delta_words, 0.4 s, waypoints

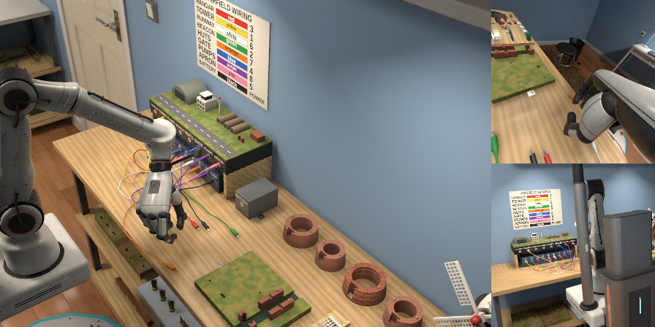R -195 1117 1190, 28 96 -6, -31 3 -95, 11, tips 24 43 155, 25 90 157, 9 61 105, -14 57 94, -30 55 84. Base. Camera 1181, 0 59 81, 100 0 0

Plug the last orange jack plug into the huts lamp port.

R left 19 down 32 near 64 tipnear 2 cw 19 open 1t500500499i500499500m500500500r500500500l500500500 B500500500
